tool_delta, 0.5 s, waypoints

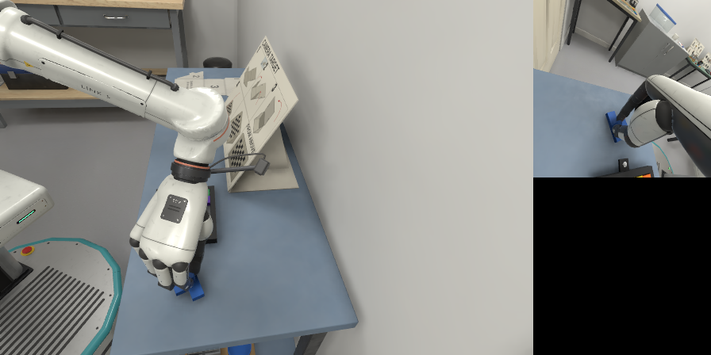R -107 516 286, -1 100 0, -28 0 -96, 0, tips 21 51 176, 23 79 178, 9 62 101, -14 57 90, -30 56 81. Base. Camera 1352, 5 67 74, 100 -7 0

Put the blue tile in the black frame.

R492475466500500505500t503518494i503482493m500500492r500501492l500502495 B500500500
